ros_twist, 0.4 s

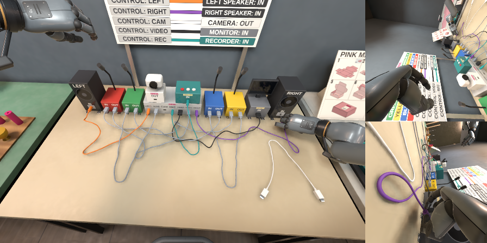R 595 -449 26, 72 2 -69, 19 96 22, 0, tips 18 35 108, 25 59 109, 6 45 63, -14 43 56. L 591 264 406, 75 -5 -66, -19 94 -28, 11, tips 16 -27 124, 25 -65 125, 6 -44 75, -13 -40 66. Base. Head 0 50. Camera 127 0 600, 64 0 -77, 0 -100 0

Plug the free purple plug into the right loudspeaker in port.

right_twist: {linear: {x: 0.010, y: -0.014, z: 0.000}, angular: {x: 0.00, y: 0.22, z: 0.07}}
right_gripper: {position: 0.000}
right_thumb: {thumb_x: 0.000, thumb_y: 0.000, thumb_z: 0.000}
right_index: {index_x: 0.000, index_y: 0.000, index_z: 0.000}
right_middle: {middle_x: 0.000, middle_y: 0.000, middle_z: 0.000}
right_ring: {ring_x: 0.000, ring_y: 0.000, ring_z: 0.000}
left_twist: {linear: {x: 0.000, y: 0.000, z: 0.000}, angular: {x: 0.00, y: 0.00, z: 0.00}}
left_gripper: {position: 0.011}
left_thumb: {thumb_x: 0.000, thumb_y: 0.000, thumb_z: 0.000}
left_index: {index_x: 0.000, index_y: 0.000, index_z: 0.000}
left_middle: {middle_x: 0.000, middle_y: 0.000, middle_z: 0.000}
left_ring: {ring_x: 0.000, ring_y: 0.000, ring_z: 0.000}
cmd_vel: {linear: {x: 0.000, y: 0.000}, angular: {z: 0.000}}
head: {pan: 0.00, tilt: 0.00}
